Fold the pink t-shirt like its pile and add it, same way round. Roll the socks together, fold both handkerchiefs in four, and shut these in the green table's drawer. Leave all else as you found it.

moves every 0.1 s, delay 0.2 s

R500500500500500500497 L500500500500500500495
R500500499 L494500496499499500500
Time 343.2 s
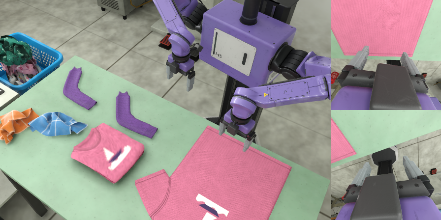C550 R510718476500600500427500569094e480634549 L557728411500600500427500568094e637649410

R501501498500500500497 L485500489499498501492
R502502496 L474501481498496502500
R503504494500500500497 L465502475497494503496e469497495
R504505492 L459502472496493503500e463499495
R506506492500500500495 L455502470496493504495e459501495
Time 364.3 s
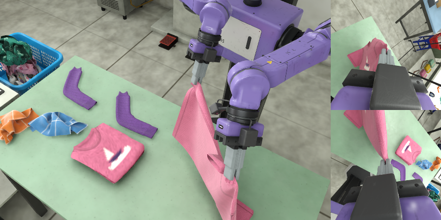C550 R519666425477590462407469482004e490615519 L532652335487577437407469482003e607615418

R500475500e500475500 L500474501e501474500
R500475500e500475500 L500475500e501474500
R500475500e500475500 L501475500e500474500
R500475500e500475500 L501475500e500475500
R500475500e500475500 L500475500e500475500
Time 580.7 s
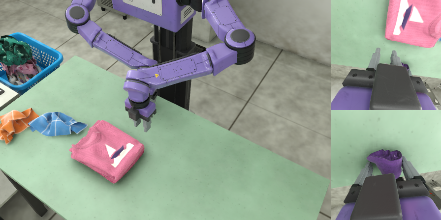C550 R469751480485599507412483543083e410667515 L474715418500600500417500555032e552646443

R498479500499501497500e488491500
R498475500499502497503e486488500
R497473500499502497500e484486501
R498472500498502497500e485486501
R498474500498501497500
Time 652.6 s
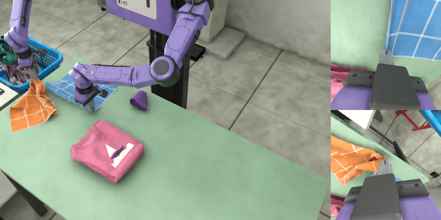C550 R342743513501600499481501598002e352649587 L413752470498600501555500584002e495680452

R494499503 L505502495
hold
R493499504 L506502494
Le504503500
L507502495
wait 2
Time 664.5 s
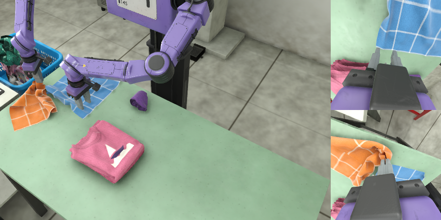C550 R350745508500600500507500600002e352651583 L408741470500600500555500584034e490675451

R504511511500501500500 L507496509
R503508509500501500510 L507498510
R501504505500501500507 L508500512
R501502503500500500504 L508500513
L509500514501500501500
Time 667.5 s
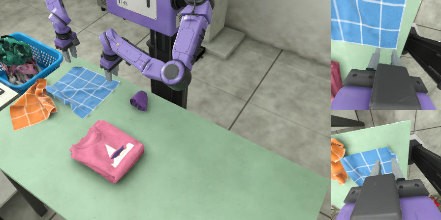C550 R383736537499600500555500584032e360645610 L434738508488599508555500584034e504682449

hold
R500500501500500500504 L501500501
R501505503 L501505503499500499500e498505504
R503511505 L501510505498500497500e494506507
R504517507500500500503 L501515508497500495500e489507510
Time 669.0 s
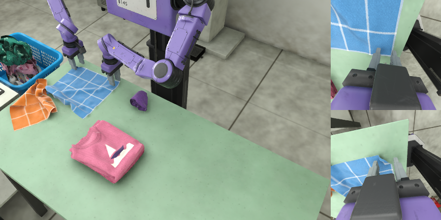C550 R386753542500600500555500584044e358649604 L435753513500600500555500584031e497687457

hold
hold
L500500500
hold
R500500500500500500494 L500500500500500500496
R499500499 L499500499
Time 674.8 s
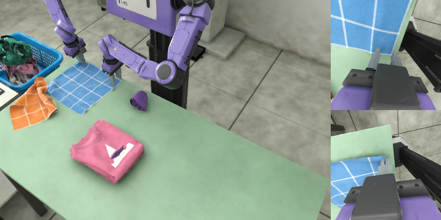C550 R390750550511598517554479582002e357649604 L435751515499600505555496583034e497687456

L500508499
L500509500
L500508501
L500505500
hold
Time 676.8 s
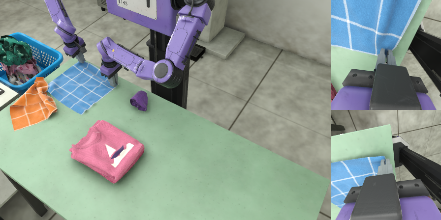C550 R390750550511598517554479582002e357649603 L433755512500600501555500584009e497687457

L499501498500500500505
hold
L500501498500500500495
hold
hold
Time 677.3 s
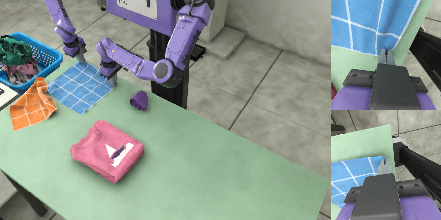C550 R390750550511598517554479582002e357649604 L433755511499600501555500584005e497687457

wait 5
R499497498501500500500 L500498499500500499500
R497495497502500499500 L500494499501500498500
R495492495503500498500 L499489499502500498500
R493491494503500498500 L499487498504500498500e500497497
R493490493503500498500 L499486497504500497500e501497497
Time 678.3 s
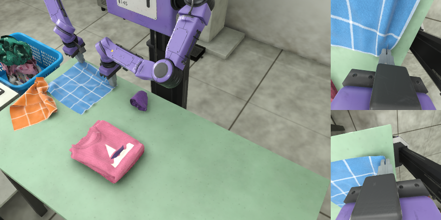C550 R389749549512597519554478581002e357648603 L433753511501600502555498584002e496686456

R493490492503500498500 L498487497505500497500
R492490491504500498500 L497487496505500496500
R492489490504500498500 L496487494505500496500
R491489489504500498500 L495486492506500496500
R491488488504500498500 L494486491507500496500
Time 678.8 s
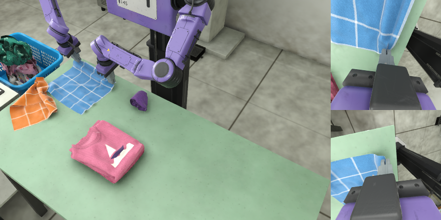C550 R386744545515596524553472580002e356648600 L431747509506599509555489583002e496684454

R490488488504500498500e497502492 L493486490507500495500
R490488488504500498500 L492486490507500495500
R491490490503500498500 L493488491507500495500
R491490490503500498500 L493489491506500496500e497497499
R493491491503500498500 L494490491506500496500e497498500
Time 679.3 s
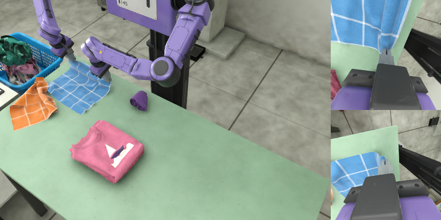C550 R382739540519594529552466578002e355648596 L428741505512597520553477581002e494680453

R494492492 L495492493505500497500
R496495495 L497495495
hold
hold
hold
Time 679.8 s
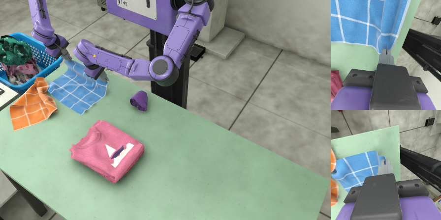C550 R379736536520593531551463578002e354648593 L426738502516595526552469580002e493679452

hold
hold
L500500500 B501500500
B510500500
B524500500
B535500500
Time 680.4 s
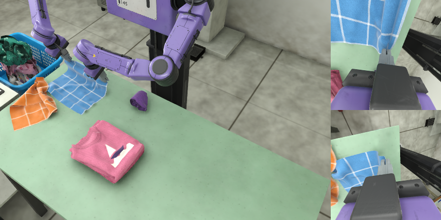C550 R379736536520593531551463578002e353648592 L426737502516595526552470580002e493679451

L498502495501500499500 B536500500
B526500500
hold
hold
hold
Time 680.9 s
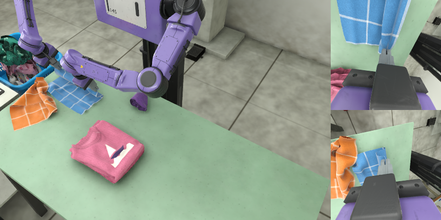C550 R369737522521592532551462577002e345648581 L416738488517595527552468579002e485679440

hold
hold
hold
hold
hold
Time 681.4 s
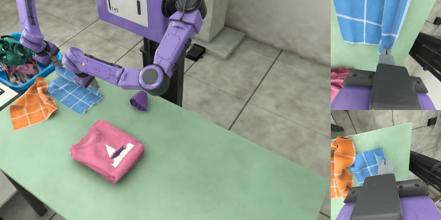C550 R371736524520593531551463577002e345648581 L417738489516595526552469580002e485679440

hold
hold
hold
hold
Re500502501 Le500501499
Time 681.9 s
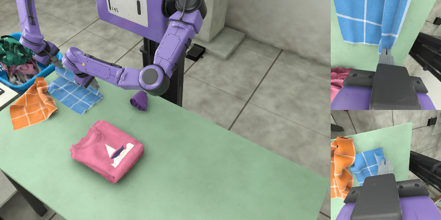C550 R371736524520593531551463578002e345648581 L418738490516595526552469580002e485679440

hold
Re501504502 Le499503498
hold
R500500500e501506503 Le499504498
Re501507504 L500499500
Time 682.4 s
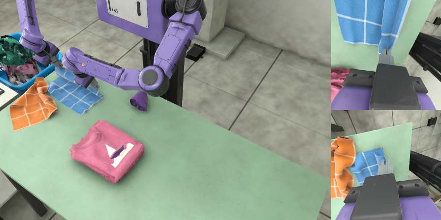C550 R371736524520593531551463578002e346649582 L418738490516595526552469580002e485680439

Re501507503 Le499504497
Re501506503 Le499504497
Re500506502 Le499504497
Re501507503 Le499504497
Re501508503 Le499504497
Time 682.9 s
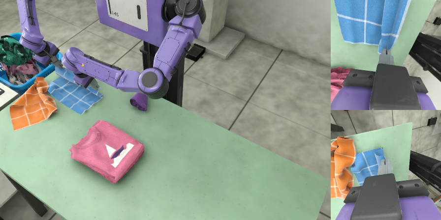C550 R371736524520593531551463578002e346652583 L418738490516595526552469580002e484682438

Re501508503 Le499505497
Re501509503 Le499505497
Re501509503 Le499505497
Re501510503 Le498505497
Re501510503 Le498505497
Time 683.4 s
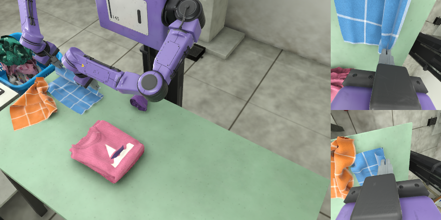C550 R371736524520593531551463578002e346656585 L418738490516595526552469580002e484684437

Re501510503 Le498505497
Re501510503 Le499505497
Re501510503 Le499505497
Re501510503 Le498505497
Re501510503 Le498505497
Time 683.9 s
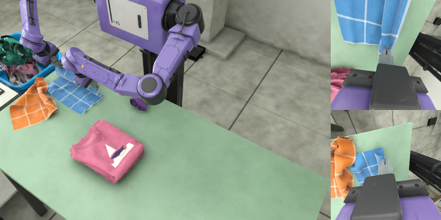C550 R371736524520593531551463578002e347660586 L418737490516595526552469580002e483687436

Re501510502 Le498505497
Re501509502 Le499504497
R500500500e500506501 Le499504498
Re500504500 Le499504498
Re500502500 Le499504498
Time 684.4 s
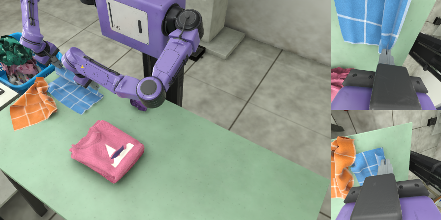C550 R371736524520593531551463578002e347664588 L418737490516595526552469580002e482689435

Re500501500 Le499504498
Re500501500 Le499503498
Re500501500 Le499503498
Re500501500 Le499503498
Re500501500 Le499503498
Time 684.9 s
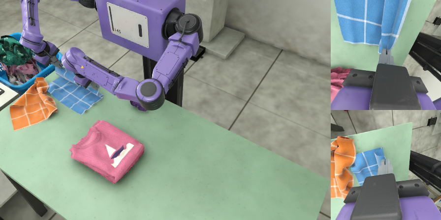C550 R371736524520593531551463578002e347665588 L418737490516595526552469580002e482690434

hold
Re500500500 Le499502499
hold
Re500500500 Le500502499
hold
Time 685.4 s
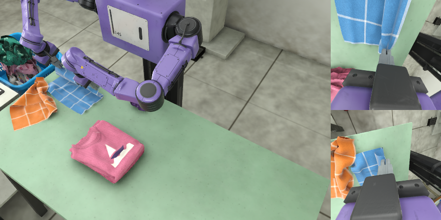C550 R371736524520593531551463578002e348666588 L418737490516595526552469580002e481692433

hold
hold
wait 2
R497501497503500498500 L498502497503500498500
R495502494506500496500 L496503494506500496500
R492503490509500495500 L493504490510500494500
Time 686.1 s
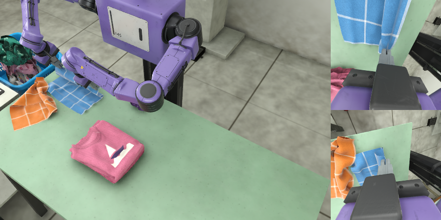C550 R371736524521593532551462577002e347665587 L418738490517595527552468579002e481692433

R490504488510500494500 L491505488511500492500
R489505486511500493500 L490506488512500492500e492508507
R488506486511500492500e496486457 L490507488512500492500
R489506487511500492500e499486454 L490508488512500492500
R489506487510500493500e501487456 L490508488511500492500
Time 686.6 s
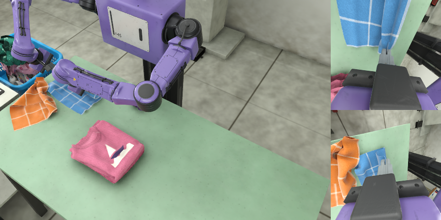C550 R366738519530584546546446570002e344657570 L414740485527586542547450572002e479694436

R490507488509500494500e502492459 L491509489510500493500
R490508489508500495500 L492510490508500495500
R491509490508500495500 L492511490507500496500
R491510490507500496500 L493512490507500496500
R492511491507500496500 L493512491506500496500
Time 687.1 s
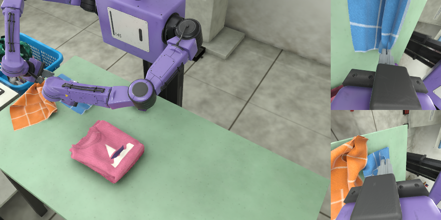C550 R362741513538573557540432561002e345654552 L409744480536576555541435563002e473696441

R492511492506500496500 L494513492506500496500
R493510493505500497500 L494511493504500497500
R495508495504499497500 L495509494503500498500
R497505497 L497506497
hold
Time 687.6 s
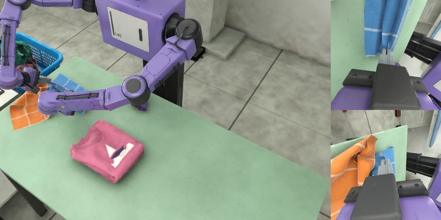C550 R358746510542565563536424554002e346658540 L406749477540569561538427557002e467697447

hold
hold
hold
R500501500 L501501499
R500503500501500500510 L501503499500500499510
R500503500501500500504 L501504499500500499504
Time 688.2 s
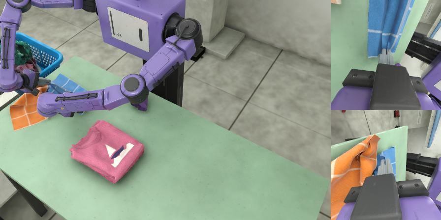C550 R358746509542564564535424554002e347659539 L406750476540568561537427557002e467697447

R500503500500500500496 L500503500500500500496
hold
R500500499500500500505 L499500500499500501504
R499499499 L499500499
R499499498 L499500498498500501503
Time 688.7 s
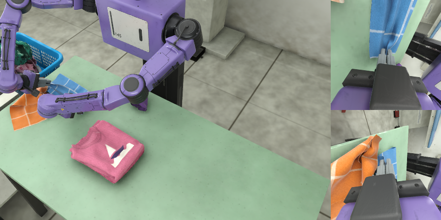C550 R358748509542564564535423554011e347660538 L406751476540568561537427557011e467697448

R498499498 L499500497498500502500
R498499497 L498500496498500502500
R497498495 L496499494498500502500
R496497493500500501503e501502497 L494499492498500502500
R494496491 L493500489498500503500
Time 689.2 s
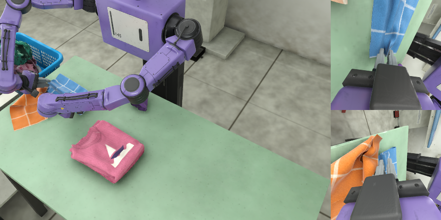C550 R357747508542564564535423554011e347660537 L405751475538571559539429559014e467697447

R493496490500500500500 L492500487498500503500
R492495490 L492500487498500503500
R493494490 L491500487497500503500
R494493492 L492500488497500504500e496499504
R495493493499500500503 L493499489496500504503e499500501
